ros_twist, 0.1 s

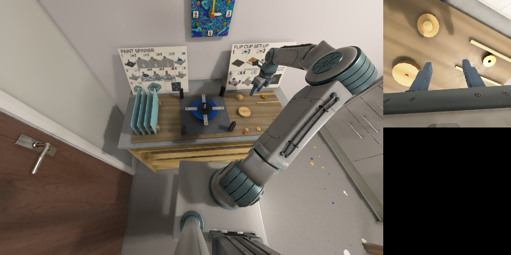R 605 -211 92, -1 0 -100, 60 -80 -1, 54. Base. Camera -9 153 660, 51 3 -86, 5 -100 0

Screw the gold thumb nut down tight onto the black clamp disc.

twist: {linear: {x: 0.067, y: -0.175, z: -0.021}, angular: {x: 0.02, y: 0.00, z: -0.62}}
gripper: {position: 0.054}
cmd_vel: {linear: {x: 0.000, y: 0.000}, angular: {z: 0.00}}
